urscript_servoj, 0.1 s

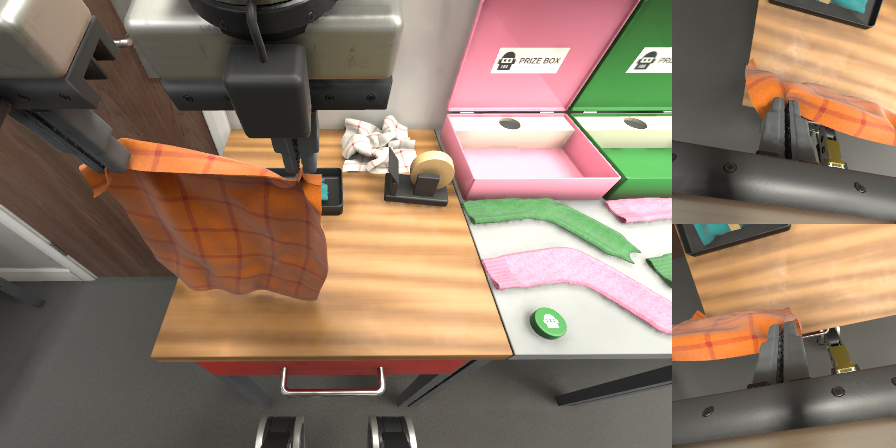R joints 117 9 -79 113 -75 98 106, 302 28 1097, 28 0 -96, 0 -100 0, 3. L joints 110 55 -69 136 -70 105 84, 303 183 1097, 28 0 -96, 0 -100 0, 2. Torso joints 383. Base. Head 0 52. Camera 115 0 1249, 62 0 -79, 0 -100 0
servoj([2.0380, 0.1595, -1.3771, 1.9750, -1.3151, 1.7047, 1.8468]) # right
rq_move(249) # right
servoj([1.9258, 0.9658, -1.2093, 2.3742, -1.2268, 1.8274, 1.4652]) # left
rq_move(249) # left
set_torso([0.383])
set_base([0.000, 0.000, 0.0000])
set_head([0.0004, 0.9075])

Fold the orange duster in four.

servoj([2.0369, 0.1591, -1.3776, 1.9729, -1.3144, 1.7046, 1.8457]) # right
rq_move(243) # right
servoj([1.9254, 0.9672, -1.2083, 2.3751, -1.2259, 1.8270, 1.4650]) # left
rq_move(244) # left
